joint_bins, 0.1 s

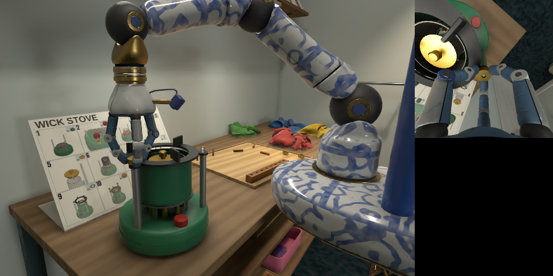R joints -19 45 57 82 -38 73 -14, 371 424 222, -1 1 -100, -4 100 1, 21, tips 0 -18 145, 15 9 145, -17 10 146. Torso joints 574. Base. Camera -51 717 394, 60 -76 -25, -78 -63 1

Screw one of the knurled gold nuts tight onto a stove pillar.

128 128 127 128 129 128 131 11 128 129 128 127 128 128 129 128 128 128 128 128 128
